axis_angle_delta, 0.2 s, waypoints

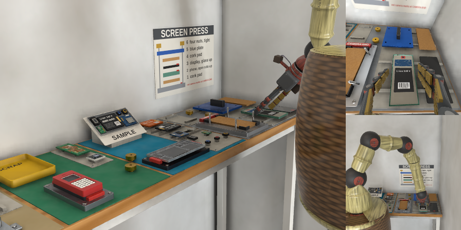R 487 -423 36, 67 -9 -74, -2 -99 10, 88. Base. Camera -94 852 366, 60 -76 -25, -79 -61 -2

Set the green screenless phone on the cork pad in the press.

position: 0.1 0.0 -0.3; rotation: -0.51 0.06 -0.86 0.2
